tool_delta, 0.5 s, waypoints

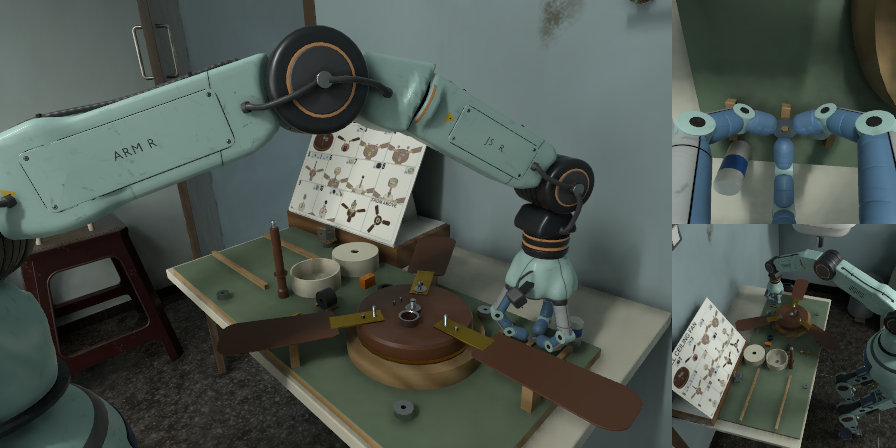R 274 415 542, -1 100 0, -27 0 96, 16, tips 0 -16 133, 15 8 133, -14 8 132. Base. Camera 1198, -3 35 94, 100 8 0

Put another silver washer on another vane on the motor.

R508502475500499504484t500503498i495497497m505497497 B500500500
